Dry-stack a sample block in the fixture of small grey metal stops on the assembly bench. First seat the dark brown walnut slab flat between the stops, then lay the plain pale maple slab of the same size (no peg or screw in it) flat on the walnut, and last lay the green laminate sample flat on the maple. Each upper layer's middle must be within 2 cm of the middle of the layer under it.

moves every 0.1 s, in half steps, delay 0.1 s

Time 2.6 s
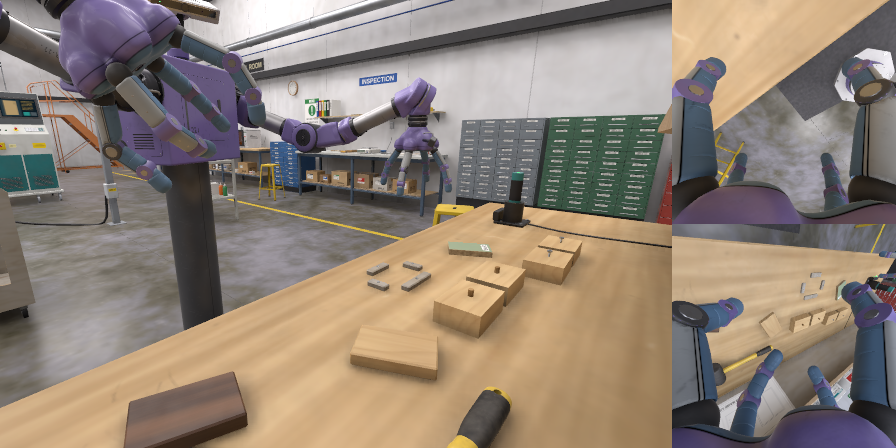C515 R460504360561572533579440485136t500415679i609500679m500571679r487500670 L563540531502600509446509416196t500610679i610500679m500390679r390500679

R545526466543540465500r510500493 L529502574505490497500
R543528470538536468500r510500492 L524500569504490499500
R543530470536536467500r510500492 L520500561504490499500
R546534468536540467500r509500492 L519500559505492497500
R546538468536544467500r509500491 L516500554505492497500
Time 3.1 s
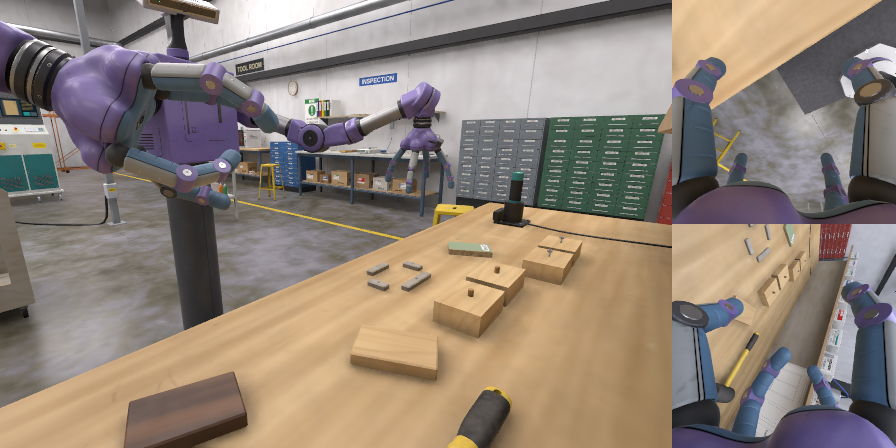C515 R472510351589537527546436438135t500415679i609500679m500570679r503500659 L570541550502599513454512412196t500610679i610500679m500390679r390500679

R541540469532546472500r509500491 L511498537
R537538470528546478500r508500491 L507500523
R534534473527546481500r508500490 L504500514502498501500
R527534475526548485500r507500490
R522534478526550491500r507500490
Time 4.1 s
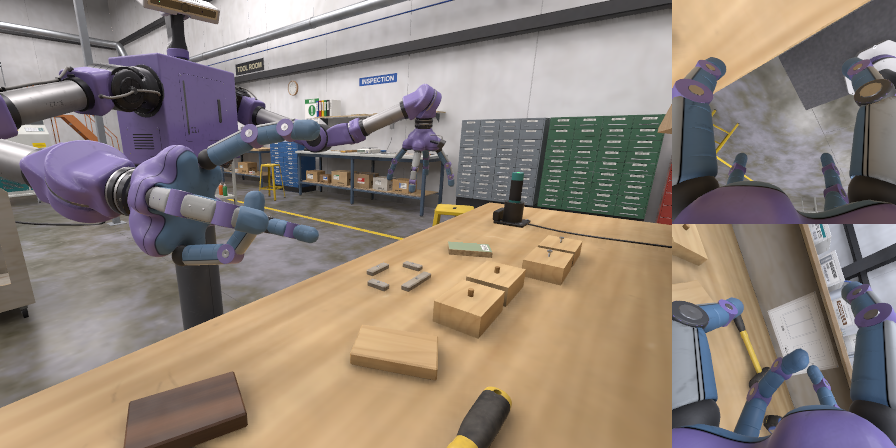C515 R483526338593516468474467409135t500415679i609500679m500570679r525500630 L573540558502599515458515411196t500610679i610500679m500390679r390500679

R494522498515524507500r501500494
R487536500525534514500r500500495
R479546502531540521500r500500496
R467552504534542524500r500500496
R456554505535542528500r500500496
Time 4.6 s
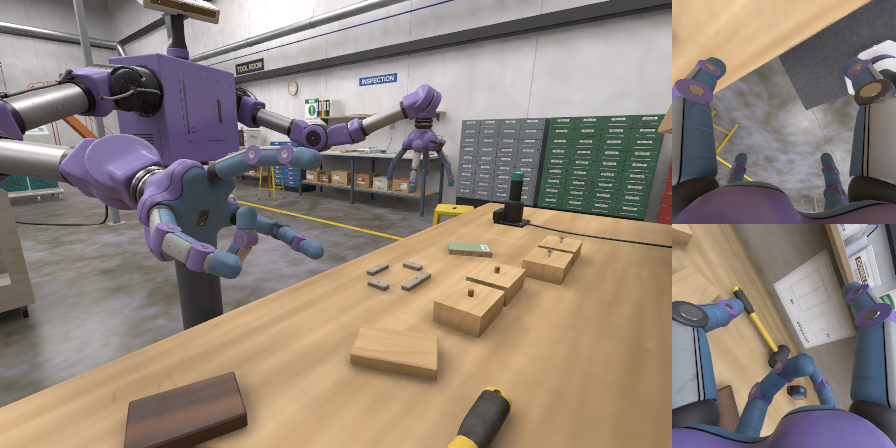C515 R479535337578534448452481414135t500415679i609500679m500570679r527500621 L573540558502599515458515411196t500610679i610500679m500390679r390500679

R448552504538540531500r500500496
R441552500542540532500r499500496
R434552496547540532500r499500496
R428554489550542533500
R430552490551542531500
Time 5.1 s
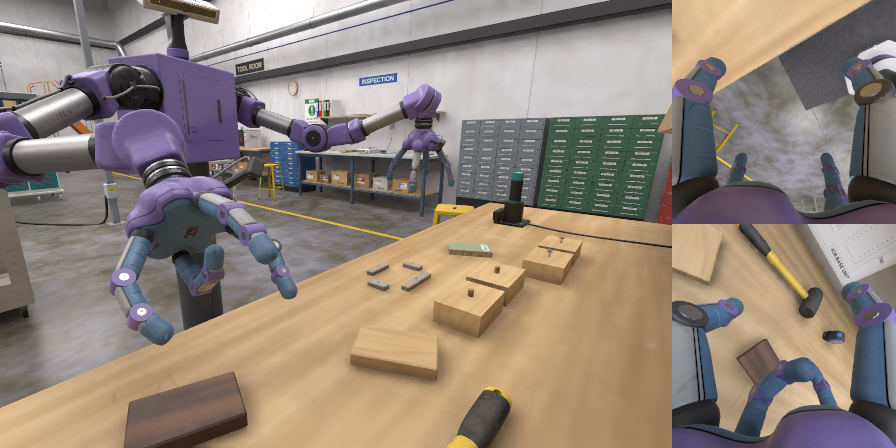C515 R463551337544572446427494432135t500415679i609500679m500570679r526500614 L573540558502599515458515411196t500610679i610500679m500390679r390500679

R439550495550538529500
R454540500541528522500
R472526503529518515500
R485514501516512509500
R494506500507506504500
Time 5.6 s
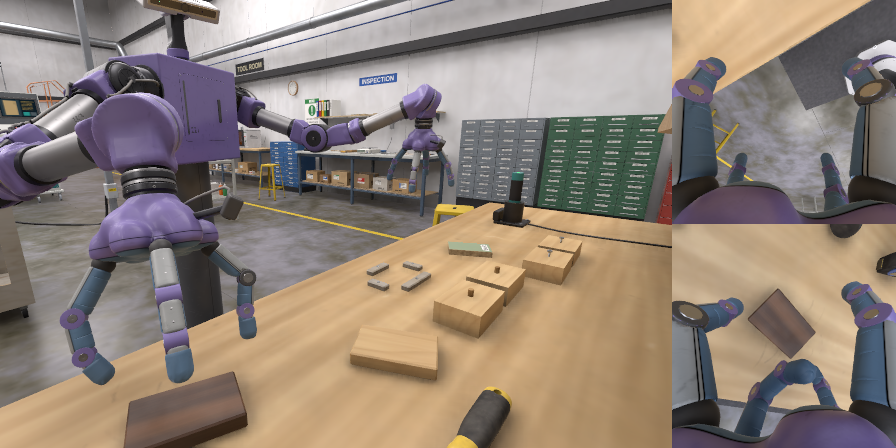C515 R450561337517593468412500452135t500415679i609500679m500570679r526500614 L573540558502599515458515411196t500610679i610500679m500390679r390500679

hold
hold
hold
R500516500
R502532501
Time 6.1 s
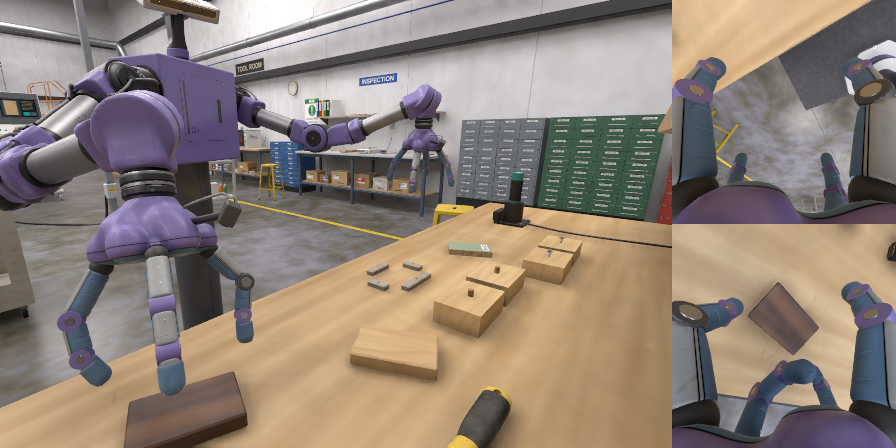C515 R449563337516594470412500453135t500415679i609500679m500570679r526500614 L573540558502599515458515411196t500610679i610500679m500390679r390500679

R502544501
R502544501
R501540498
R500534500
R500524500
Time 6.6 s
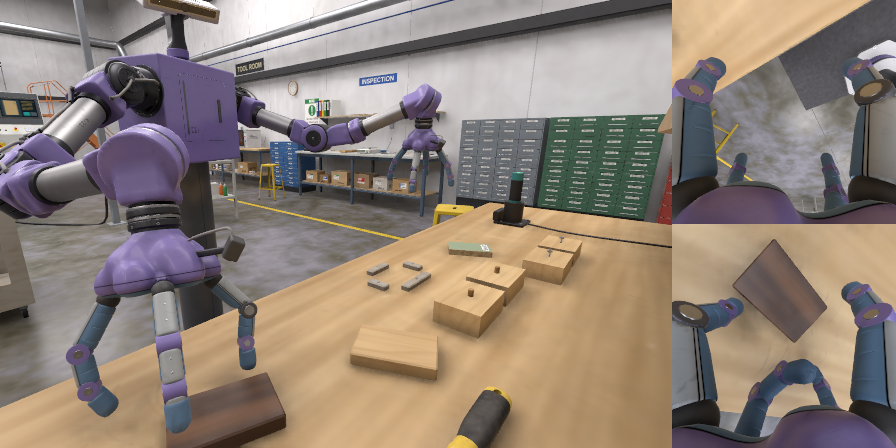C515 R450574337516594470412500453135t500415679i609500679m500570679r526500614 L573540557502599515458515411196t500610679i610500679m500390679r390500679

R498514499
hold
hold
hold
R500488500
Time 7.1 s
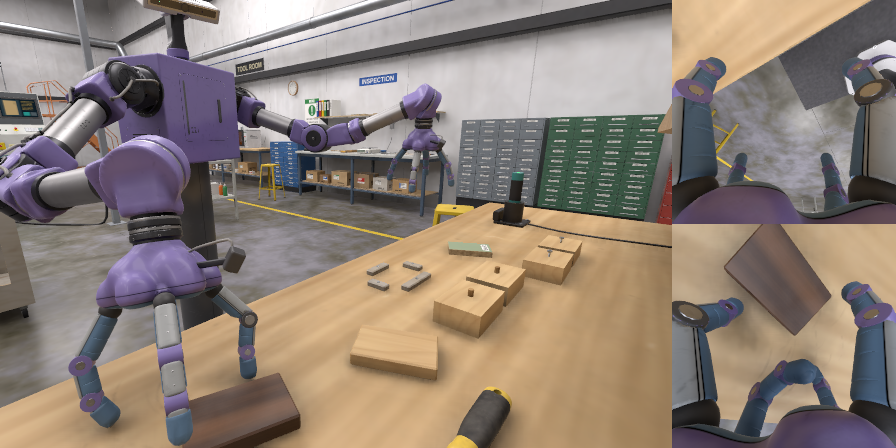C515 R450575337516594470412500453135t500415679i609500679m500570679r526500614 L573540558502599515458515411196t500610679i610500679m500390679r390500679

R502472501
R511444499
R523430499
R549444497
R570472497
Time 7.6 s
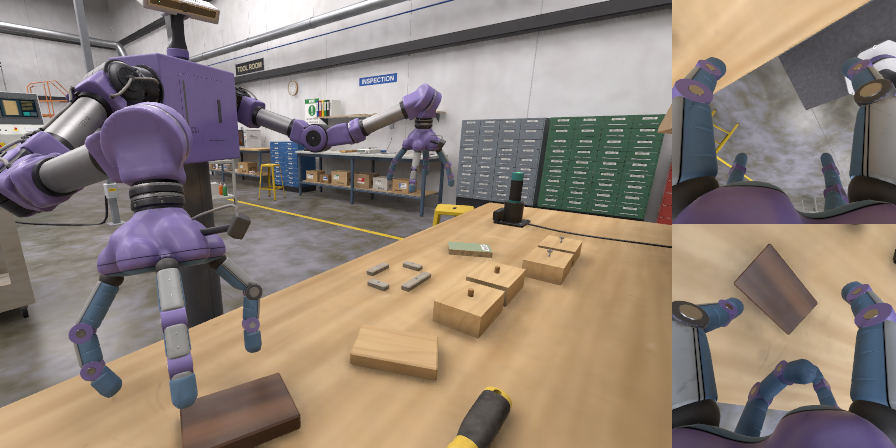C515 R454563337516594470412500453135t500415679i609500679m500570679r526500614 L573540558502599515458515411196t500610679i610500679m500390679r390500679

R568492499
R546498502
R521500500
hold
hold
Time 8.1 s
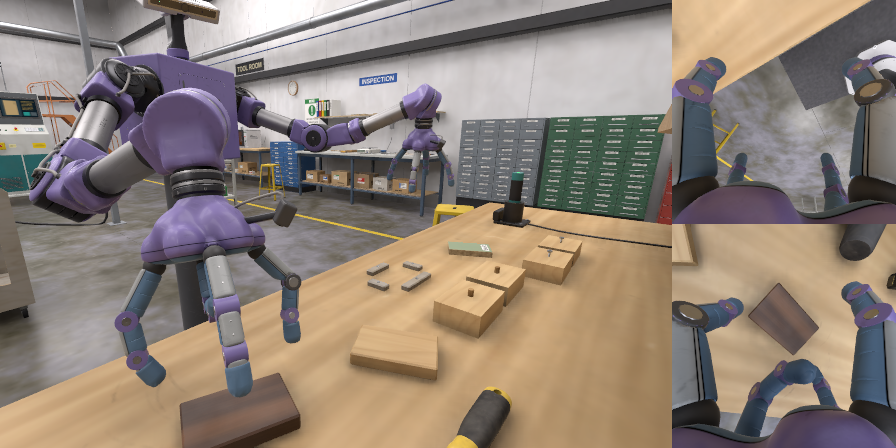C515 R465562337516594470412500453135t500415679i609500679m500570679r526500614 L573540557502599515458515411196t500610679i610500679m500390679r390500679

R499500502500498500500
R500500500
hold
hold
R500516500
R500534500
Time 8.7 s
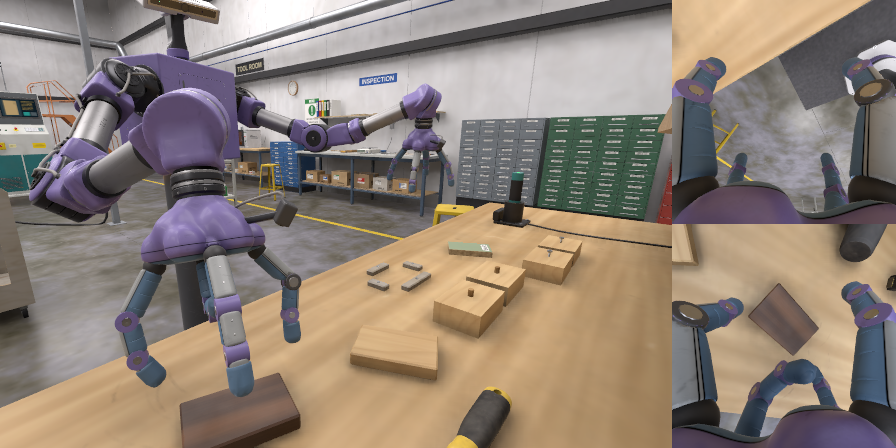C515 R465562337516594470412500452135t500415679i609500679m500570679r526500614 L573540558502599515458515411196t500610679i610500679m500390679r390500679

R500546500
R500548500
R499542502
R500534500499500497500
R498522499
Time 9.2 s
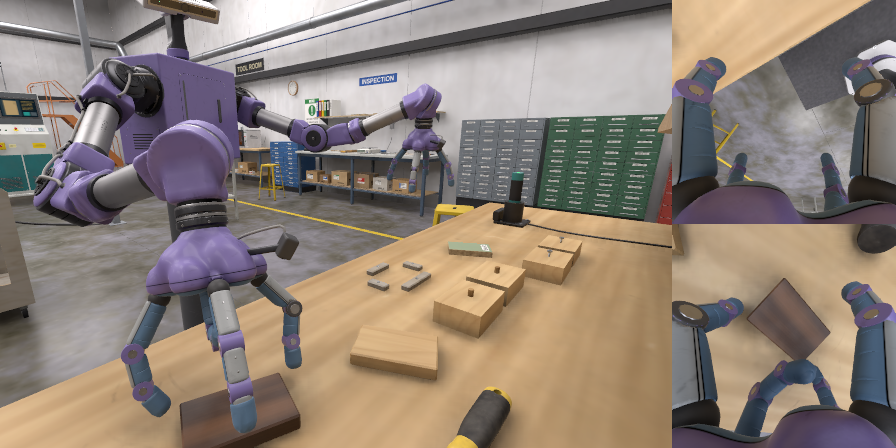C515 R465573337516594470412500452135t500415679i609500679m500570679r526500614 L573540558502599515458515411196t500610679i610500679m500390679r390500679

R498516499
hold
hold
hold
Rt500520501m500489500
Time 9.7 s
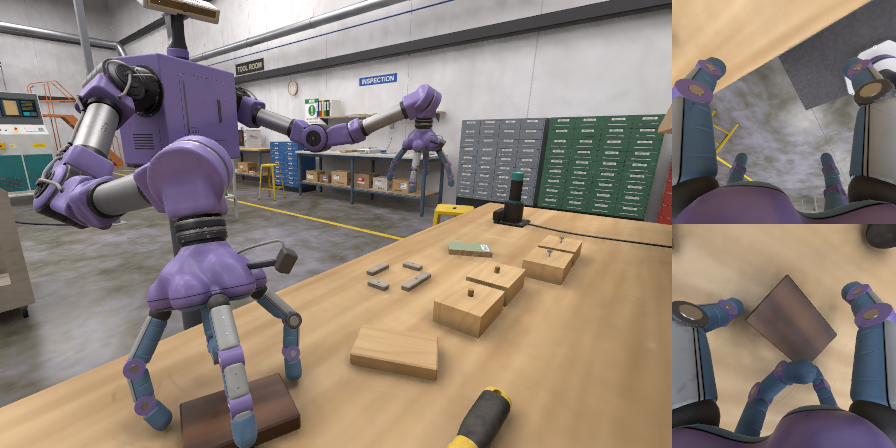C515 R465576337517594470412500452135t500415679i609500679m500570679r526500614 L573540558502599515458515411196t500610679i610500679m500390679r390500679

Rt500522500
Rt500521500m500489500
Rt500521498m500489499
Rt500522497
Rt500523495m500486498
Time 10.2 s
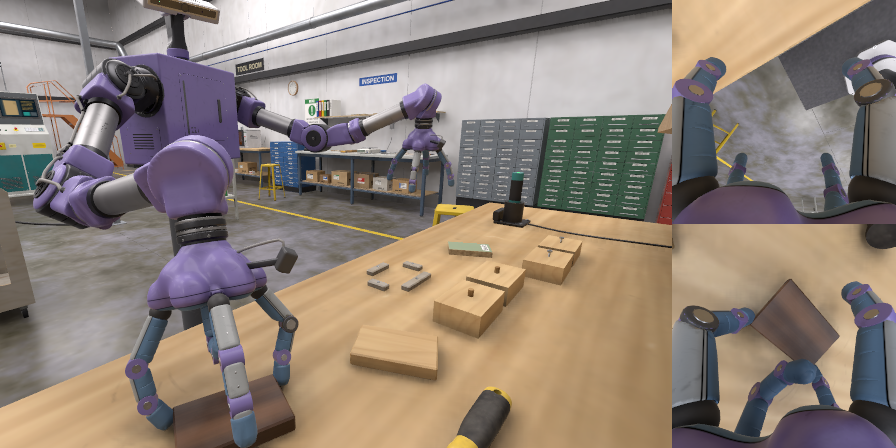C515 R465576337517594470412500452114t500435680i609500679m500569680r526500614 L573540558502599515458515411196t500610679i610500679m500390679r390500679

Rt500523495
Rt500523494
Rt500522494
hold
hold
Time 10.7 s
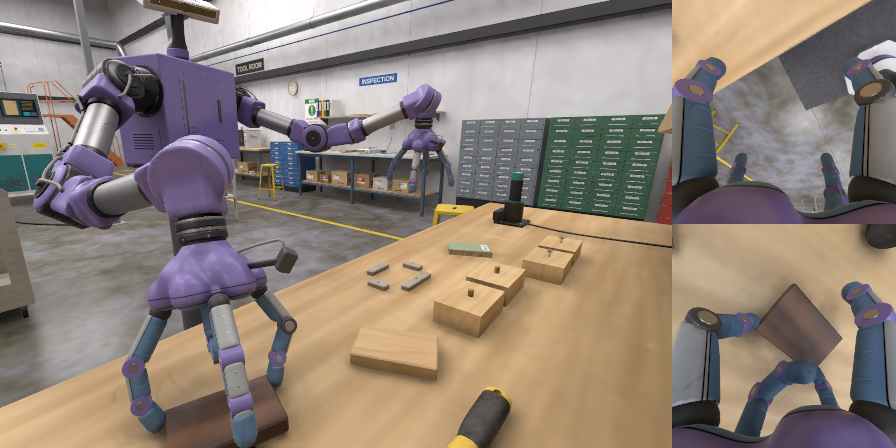C515 R465576337517594470412500452114t500442678i609500679m501576680r526500614 L573540558502599515458515411196t500610679i610500679m500390679r390500679

R500488500
R500474500
R504448508
R512432521500498500500
R529436547500496500500
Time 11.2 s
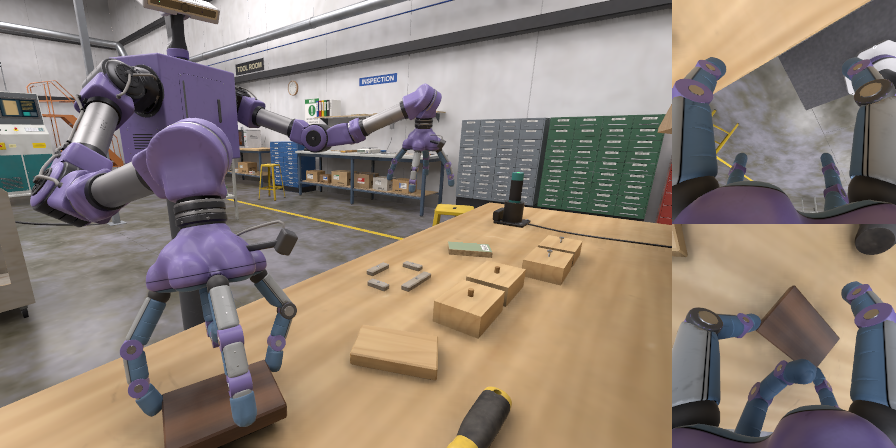C515 R466566339517594470412500452114t500443678i609500679m500577680r526500614 L573540557502599515458515411196t500610679i610500679m500390679r390500679

R544454573500494500500
R555476591500492500500
R559494597500490500500
R559504599502490501500
R559504597500490500500
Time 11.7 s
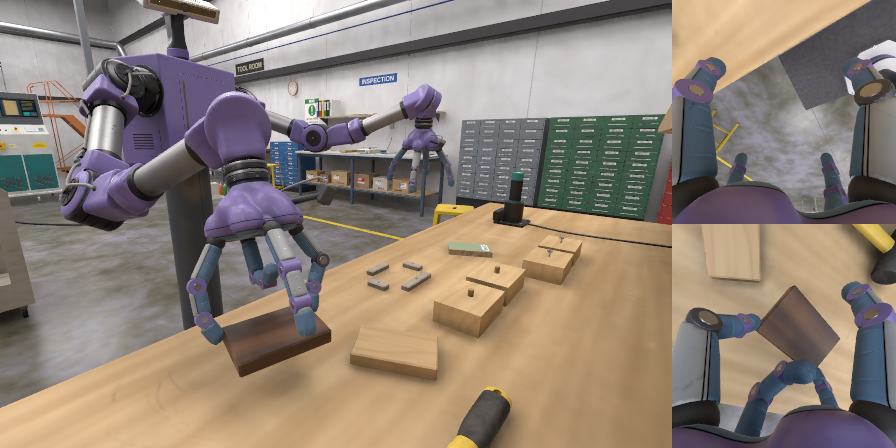C515 R479561361519594471416500446114t500443678i609500679m500577680r526500614 L573540557502599515458515411196t500610679i610500679m500390679r390500679

R559504597500490500500
R559504599500490500500
R557504598502490501500
R557504598502492501500
R557504596500492500500
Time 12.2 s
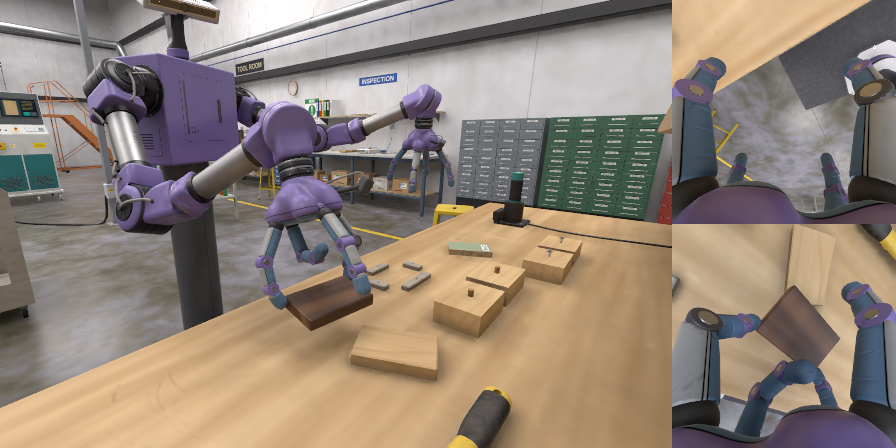C515 R495562386521594473421500439114t500443678i609500679m500577680r526500614 L573540557502599515458515411196t500610679i610500679m500390679r390500679

R559504597500490500500
R557504596500490500500
R557504596500490500500
R557504598500490500500
R557504598500490500500
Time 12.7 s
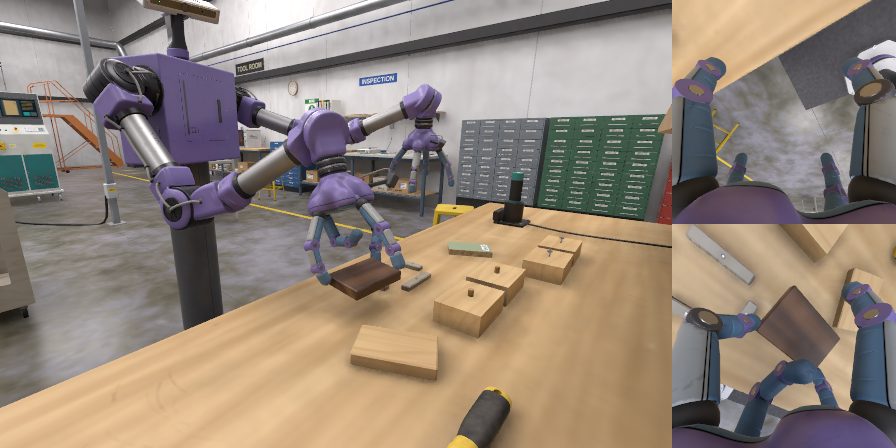C515 R510563412523594475427500432114t500443678i609500679m500577680r526500614 L573540558502599515458515411196t500610679i610500679m500390679r390500679

R557504596500492500500
R558504594500492500500
R552502586499492497500
R543504575499492497500
R531502554501494498500
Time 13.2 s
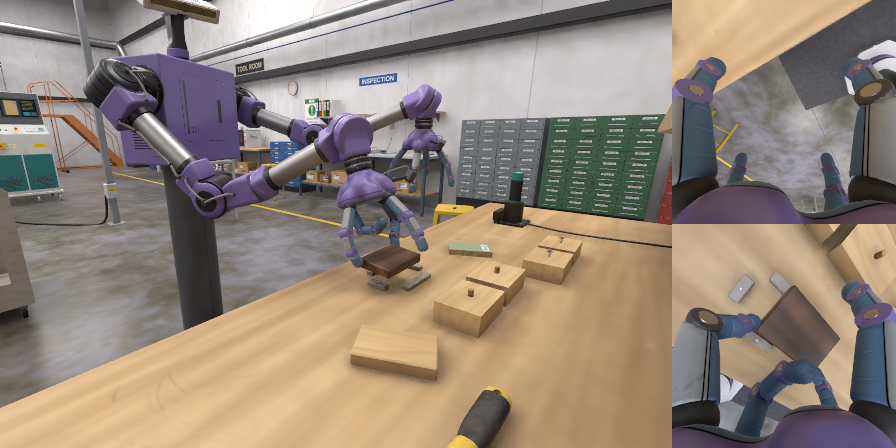C515 R524564435525594476432500427114t500443678i609500679m500577680r526500614 L573540558502599515458515411196t500610679i610500679m500390679r390500679

R521500534500496500500
R508500513
hold
hold
hold
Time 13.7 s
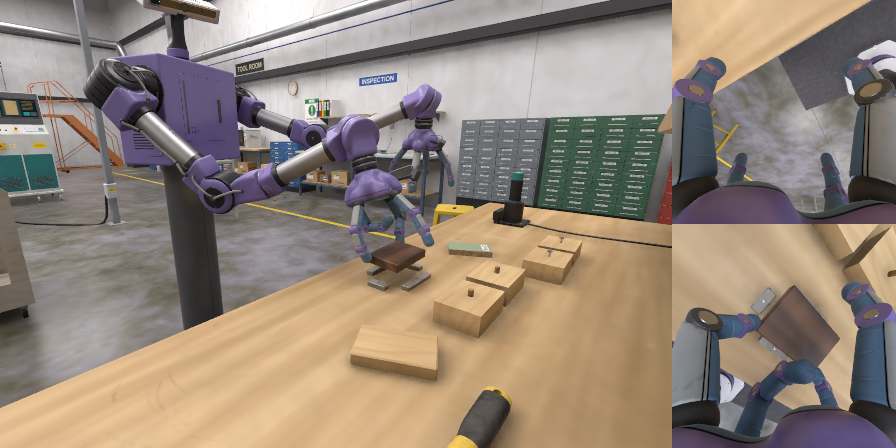C515 R527564439526594477433500426114t500443678i609500679m500577680r526500614 L573540557502599515458515411196t500610679i610500679m500390679r390500679

hold
R501520504496500499500
R500540506492500498500
R498542506
R500528500496500499500
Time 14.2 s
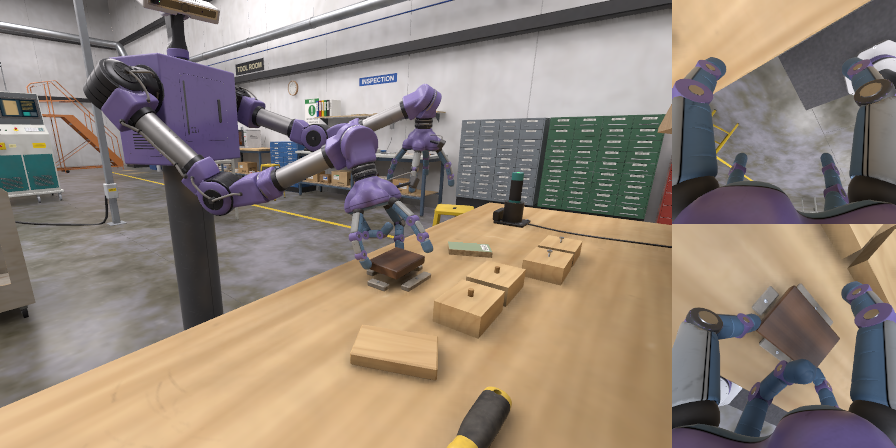C515 R527571440526593474433498426114t500443678i609500679m500577680r526500614 L573540558502599515458515411196t500610679i610500679m500390679r390500679

R500518500
R499514502
R499512502
R500512500
R500510500
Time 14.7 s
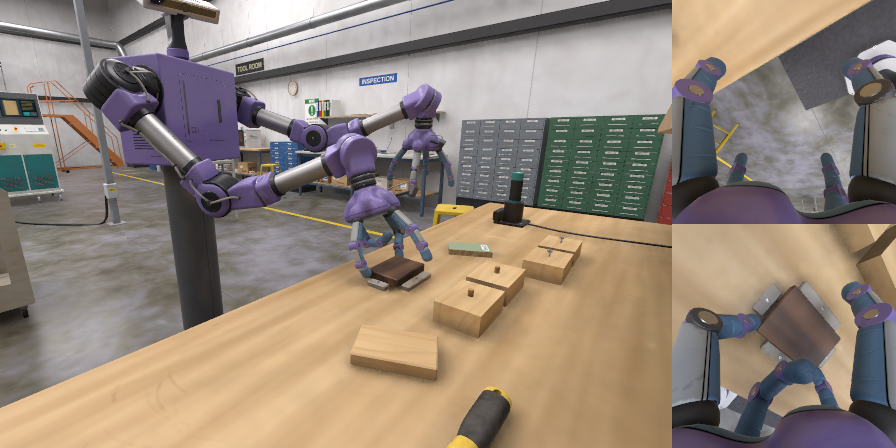C515 R527575440527593473433498426114t500443678i609500679m500577680r526500614 L573540557502599515458515411196t500610679i610500679m500390679r390500679

R500508500
R500506500
R500504500
hold
R500502500
R500502500500500500500
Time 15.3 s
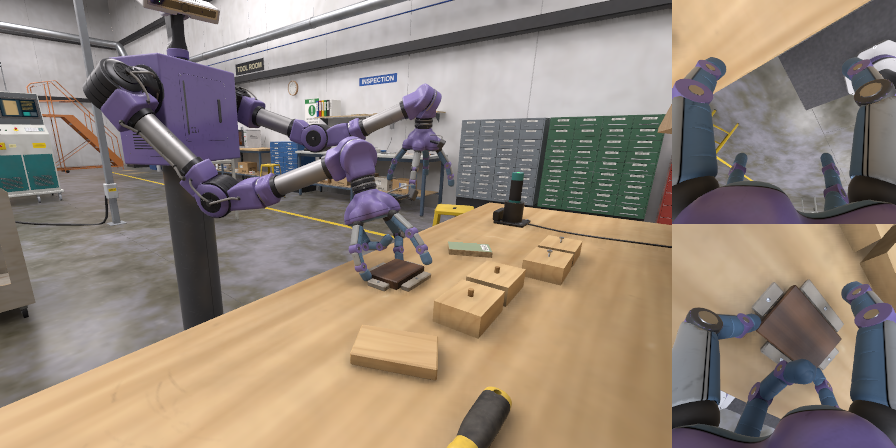C515 R527576440526593473433497426114t500443678i609500679m501577680r526500614 L573540558502599515458515411196t500610679i610500679m500390679r390500679

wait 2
Rt500491500m500513499
Rt500486500
Rt500483500m500513499
Rm500509499
Rt500498501m500501501
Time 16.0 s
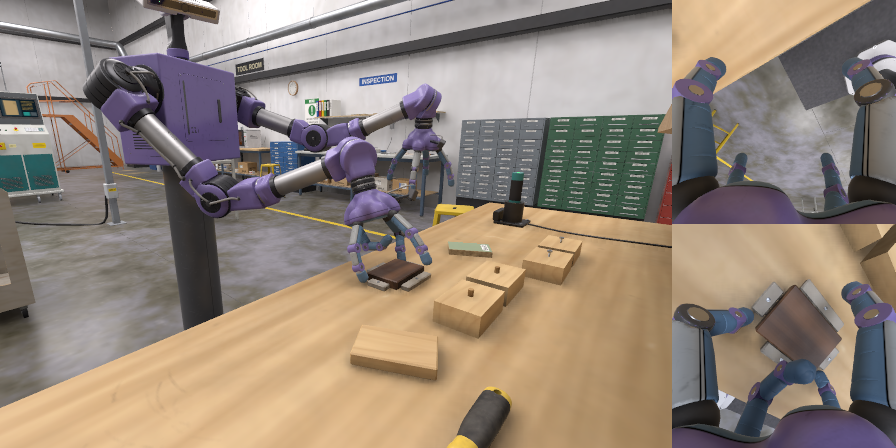C515 R527576440526593473433497426143t500428678i609500679m501590679r526500614 L573540557502599515458515411196t500610679i610500679m500390679r390500679

Rt500511501m500497501
Rt500517500
Rt500520498
Rt500520496
Rt500512497m500499500
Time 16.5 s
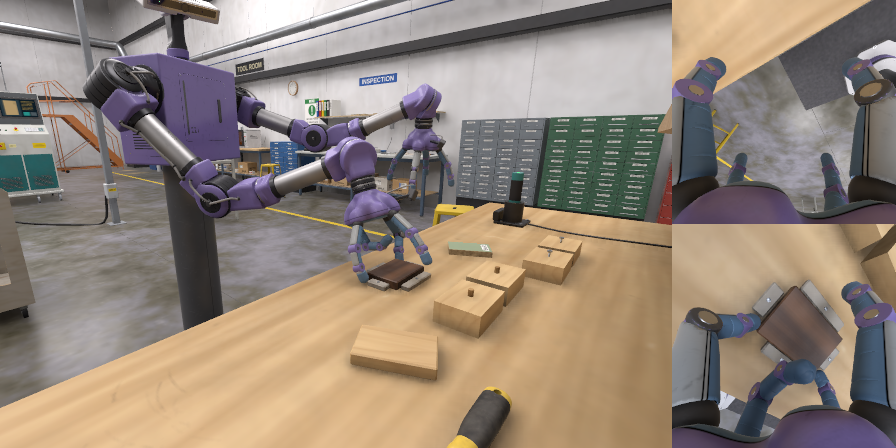C515 R527576440527593473433498426122t500446677i609500679m501588680r526500614 L573540558502599515458515411196t500610679i610500679m500390679r390500679

Rt500503498
Rt500495499
Rt500487500
R500492500t500483500 L500500500
R503482503t500488501
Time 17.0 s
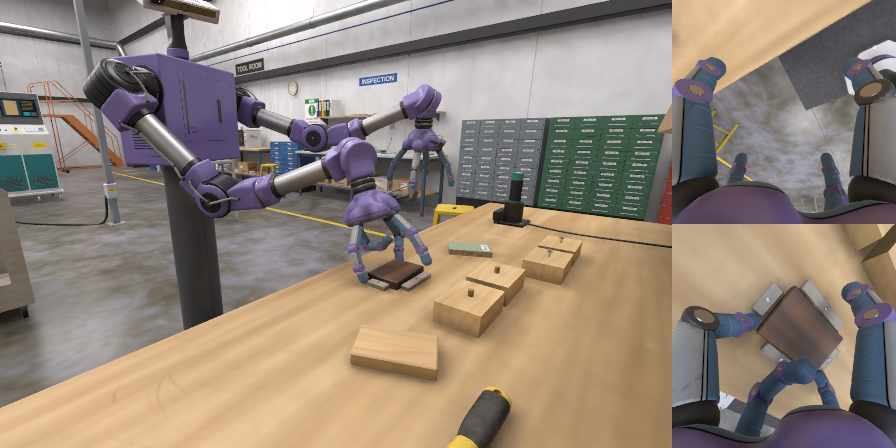C515 R527576440526593473433497426132t500435677i609500679m501587680r526500614 L573540557502599515458515411196t500610679i610500679m500390679r390500679

R501462496501498498500t500498502
R498440480501496498500t500504502m500500499 L500500500
R496436448499492497500
R493454412499488497500
R486478386499482496500t500501500
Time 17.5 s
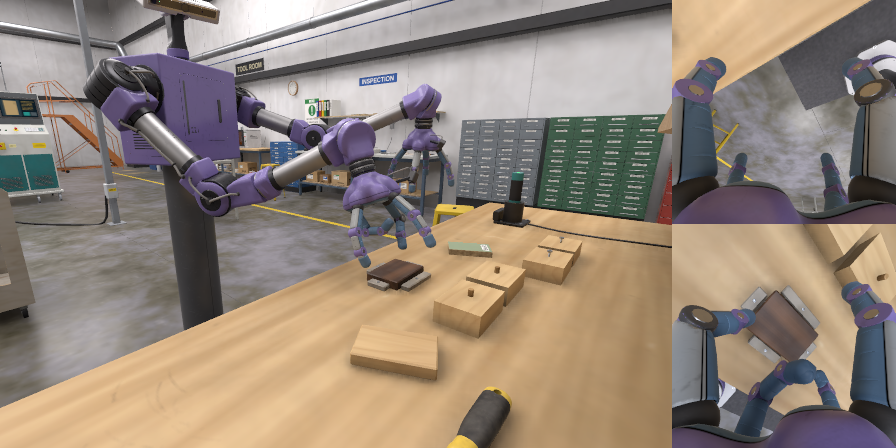C515 R527563430530592474437498422133t500435679i609500679m501587679r526500614 L573540558502599515458515411196t500610679i610500679m500390679r390500679

R485492376497480495500
R487498376497480495500
R487500376498482493500
R485500376498482493500
R485500377498480493500
